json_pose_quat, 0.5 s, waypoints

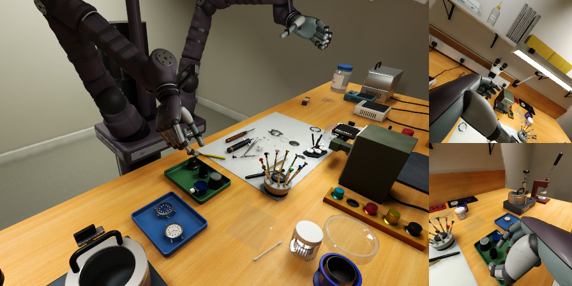R 575 -188 74, 51 30 -81, 50 -86 0, 18, tips 15 18 140, 15 66 141, 7 35 80, -9 32 70, -23 32 62. L 581 267 314, 37 -87 -34, -92 -39 -2, 114, tips 15 24 137, 21 -109 141, 4 -109 141, -13 -110 136, -28 -111 118. Camera 975 -542 418, -59 62 -52, 70 71 4
{"right": {"position": [0.575, -0.188, 0.074], "rotation": [0.080, -0.918, -0.248, -0.300], "gripper": 0.018, "thumb": [0.015, 0.018, 0.140], "index": [0.015, 0.066, 0.141], "middle": [0.007, 0.035, 0.080], "ring": [-0.009, 0.032, 0.070], "little": [-0.023, 0.032, 0.062]}, "left": {"position": [0.581, 0.267, 0.314], "rotation": [0.313, 0.679, -0.458, 0.482], "gripper": 0.114, "thumb": [0.015, 0.024, 0.137], "index": [0.021, -0.109, 0.141], "middle": [0.004, -0.109, 0.141], "ring": [-0.013, -0.110, 0.136], "little": [-0.028, -0.111, 0.118]}}

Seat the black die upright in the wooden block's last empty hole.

{"right": {"position": [0.602, -0.202, 0.037], "rotation": [0.080, -0.918, -0.249, -0.300], "middle": [0.007, 0.035, 0.079], "ring": [-0.009, 0.032, 0.069]}}
